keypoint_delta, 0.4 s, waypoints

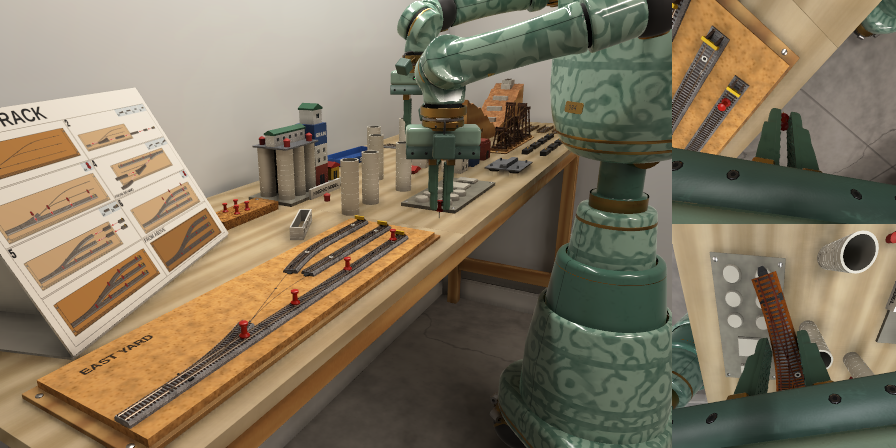R 169 184 1186, -1 100 0, -96 0 27, 29. L 161 250 858, 0 100 0, 99 0 -10, 9. Base. Camera 318, -1 31 95, 100 3 0

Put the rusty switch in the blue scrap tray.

R437500636474500505530500495 L500500500492500500508500499 B500500500
